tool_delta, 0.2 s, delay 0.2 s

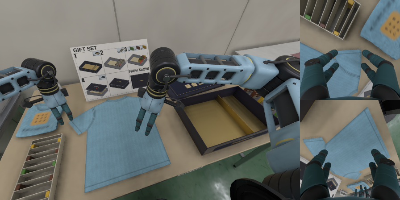R -4 378 276, -17 98 6, -36 0 -93, 103, tips 19 -60 133, 19 58 134, -19 58 134, -19 -59 134. L -385 450 338, -10 99 -10, -71 0 71, 56, tips 19 36 131, 19 -36 131, -19 -36 131, -19 36 131. Base. Head -17 46. Camera 553, 0 72 69, 100 0 0

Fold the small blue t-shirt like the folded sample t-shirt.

R470551522496496485498t500501499i500501498m500501498r500500498 L500500500500500500501t500500500r500500500 B500500500
